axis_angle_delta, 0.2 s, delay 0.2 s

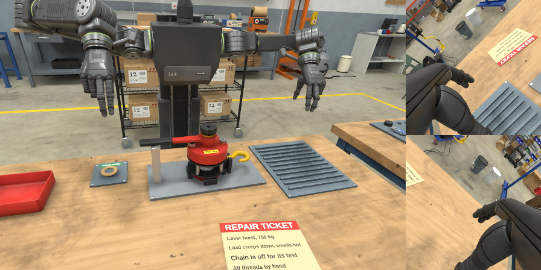R 520 -262 299, 0 0 -100, 100 0 0, 81, tips 13 -11 103, 20 89 104, 5 90 105, -8 34 56, -18 33 51. L 467 303 251, 0 -5 -100, -99 14 -1, 81, tips 13 11 103, 20 -89 104, 5 -90 105, -9 -33 56, -18 -33 50. Base. Camera 1068 -187 508, -84 24 -49, 25 97 4

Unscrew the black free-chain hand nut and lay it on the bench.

right position: 0.0 0.0 0.0; thumb: 0.0 0.0 0.0; index: 0.0 0.0 0.0; middle: 0.0 0.0 0.0; ring: 0.0 0.0 0.0; little: 0.0 0.0 0.0
left position: 0.2 -0.2 0.1; rotation: 0.85 -0.02 -0.52 3.7; thumb: 0.0 0.0 0.0; index: 0.0 0.0 0.0; ring: 0.0 0.0 0.0; little: 0.0 0.0 0.0
base: 0.0 0.0 0.0
